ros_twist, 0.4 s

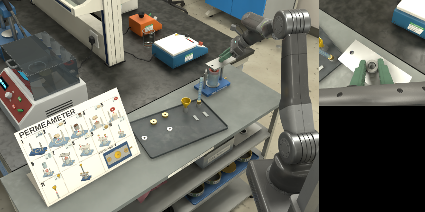R 682 154 184, 17 65 -74, 97 -25 0, 23. Base. Camera -778 572 1140, 76 -6 -65, -7 -100 1

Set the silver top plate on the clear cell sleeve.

twist: {linear: {x: 0.013, y: 0.056, z: -0.043}, angular: {x: 0.00, y: 0.00, z: 0.00}}
gripper: {position: 0.000}
cmd_vel: {linear: {x: 0.000, y: 0.000}, angular: {z: 0.000}}
